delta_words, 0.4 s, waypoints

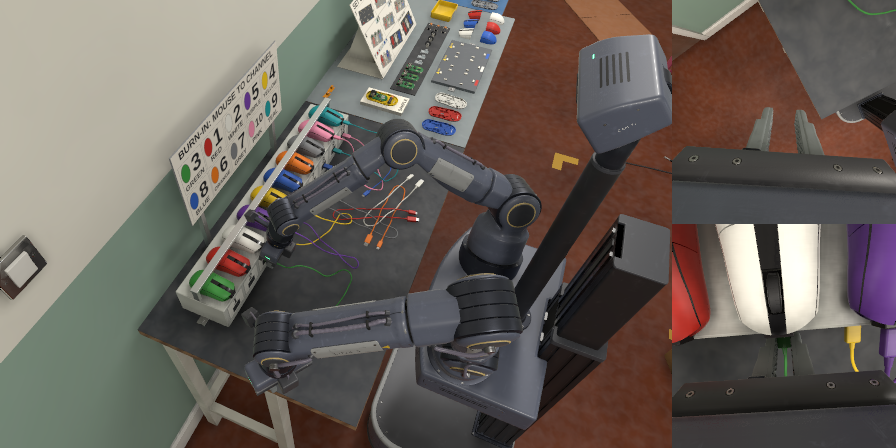R -148 1143 758, -21 97 9, 39 0 92, 15. L -87 950 353, -4 100 7, 85 0 52, 25. Base. Camera 1187, 2 79 61, 100 -2 0

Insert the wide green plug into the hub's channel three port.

R right 0 tipaway 0 open 11 L right 0 tipaway 0 B500500500
